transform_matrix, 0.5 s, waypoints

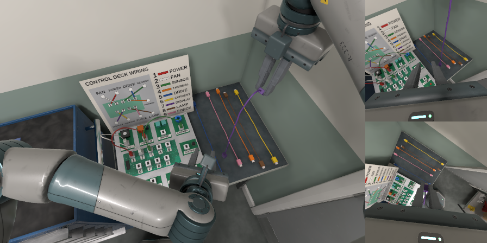R 628 -422 435, 1 -1 -100, -81 -59 0, 15. L 525 -272 259, 69 -20 -69, -27 -96 0, 37. Base. Camera 335 -225 805, 49 2 -87, -4 -100 -5
right matrix: 0.590 -0.807 0.010 0.628 -0.807 -0.591 -0.015 -0.422 0.018 0.000 -1.000 0.435; gripper: 0.015
left matrix: 0.669 -0.269 0.693 0.525 -0.184 -0.963 -0.197 -0.272 0.720 0.004 -0.694 0.259; gripper: 0.037
base: 0.000 0.000 0.000

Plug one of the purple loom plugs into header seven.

right matrix: 0.220 -0.975 -0.023 0.624 -0.969 -0.221 0.110 -0.392 -0.113 -0.002 -0.994 0.462; gripper: 0.000
